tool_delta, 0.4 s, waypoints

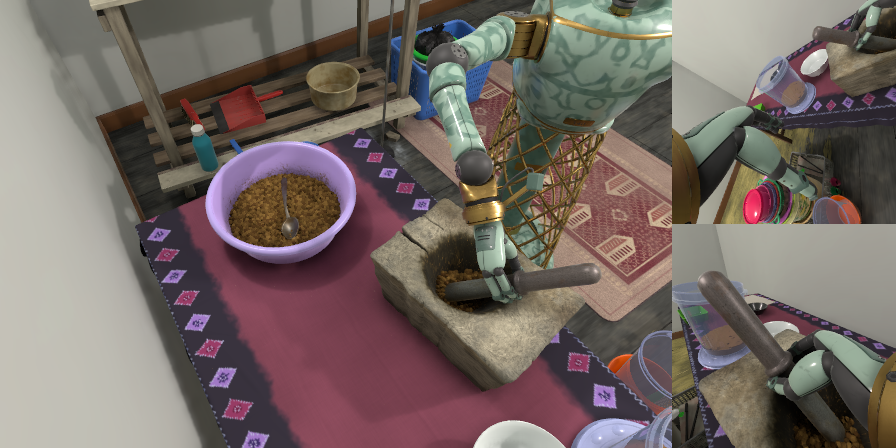R 271 613 345, 60 73 -34, -49 -1 -87, 15, tips 14 26 104, 17 53 104, 4 53 105. L 575 491 466, 0 100 0, 23 0 97, 81, tips 13 10 103, 18 -89 104, 3 -89 105. Camera 770, -2 79 62, 100 3 0

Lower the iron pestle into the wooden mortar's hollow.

R500499500500500500502t500499500i500501500m500502500 L500501500500500500500
